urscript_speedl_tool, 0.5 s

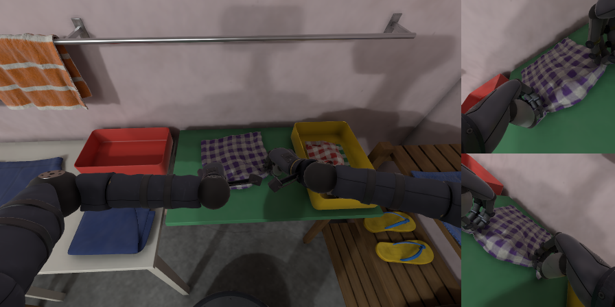R 126 563 398, -17 96 21, -32 -26 91, 0, tips 15 44 122, 22 55 126, 4 53 125, -12 49 122, -27 51 109. L -34 585 359, 5 99 13, 21 12 -97, 1, tips 16 -44 120, 21 -58 124, 4 -62 123, -13 -61 122, -27 -63 110. Base. Head 0 50. Camera 1417, 0 77 64, 100 0 0

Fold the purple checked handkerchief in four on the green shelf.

speedl(in_tool([0.000, 0.000, 0.000, 0.00, 0.00, 0.00]), a=5) # right
rq_move(254) # right
set_thumb([0.000, 0.000, 0.000]) # right
set_index([0.000, 0.000, 0.000]) # right
set_middle([0.000, 0.000, 0.000]) # right
set_ring([0.000, 0.000, 0.000]) # right
set_little([0.000, 0.000, 0.000]) # right
speedl(in_tool([-0.001, -0.010, 0.003, 0.14, 0.00, 0.00]), a=5) # left
rq_move(255) # left
set_thumb([0.000, -0.004, -0.002]) # left
set_index([0.000, 0.006, -0.001]) # left
set_middle([0.000, 0.006, 0.000]) # left
set_ring([0.000, 0.006, 0.000]) # left
set_little([0.000, 0.006, 0.000]) # left
set_base([0.000, 0.000, 0.000])
set_head([0.00, 0.00])
